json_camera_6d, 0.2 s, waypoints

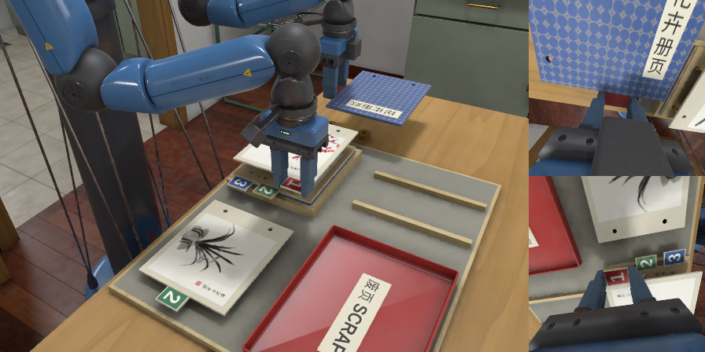R 49 10 781, 4 81 59, -84 -29 45, 39. L 153 -190 1031, 4 80 60, -53 52 -66, 39. Base. Camera 558, -4 -80 -60
{"right": {"position": [0.049, 0.010, 0.781], "rotation": [-0.534, 0.517, -0.669, -0.844, -0.287, 0.453], "gripper": 0.039}, "left": {"position": [0.153, -0.190, 1.031], "rotation": [0.845, 0.297, -0.445, -0.534, 0.522, -0.665], "gripper": 0.039}, "base": [0.000, 0.000, 0.000]}

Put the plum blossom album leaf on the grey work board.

{"right": {"position": [0.109, 0.018, 0.749], "rotation": [-0.543, 0.515, -0.663, -0.839, -0.303, 0.453], "gripper": 0.001}, "left": {"position": [0.152, -0.190, 1.031], "rotation": [0.845, 0.292, -0.448, -0.533, 0.522, -0.666], "gripper": 0.029}, "base": [0.000, 0.001, 0.000]}
